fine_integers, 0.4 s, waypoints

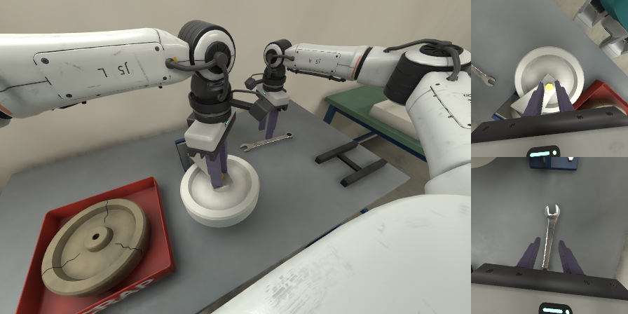R 543 -386 61, 0 1 -100, 99 -14 0, 48. L 384 -127 131, 0 0 -100, -72 70 0, 29. Base. Head -29 46. Camera 141 -39 451, 62 -33 -71, -48 -88 0
54333,-38627,6121,-23667,-20579,-94,4776,38384,-12660,13051,-12217,28930,-33,2919,0,0,0,-4974,7949

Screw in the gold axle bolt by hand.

54335,-38624,6119,-23667,-20579,-93,4776,38396,-12660,13078,-15921,27058,-35,19,-2,10,2,-4968,7948
